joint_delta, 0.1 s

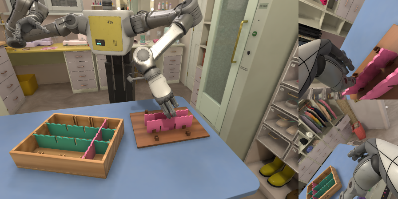R joints 31 69 9 143 -116 85 -52, 488 -211 346, 50 75 -42, 76 -62 -20, 104, tips 9 -10 133, 25 112 135, 7 113 135, -11 113 131. L joints 88 69 -112 104 48 -73 82, 683 454 101, -17 44 -88, -93 -37 -1, 14, tips 16 -35 134, 25 -66 136, 6 -65 135, -11 -43 71. Torso joints 719. Base. Camera 1222 445 454, -87 -12 -49, -14 99 1

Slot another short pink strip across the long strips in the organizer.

R502501500500501501501500 L502500493500499505504501t500500500m500500500r500500500
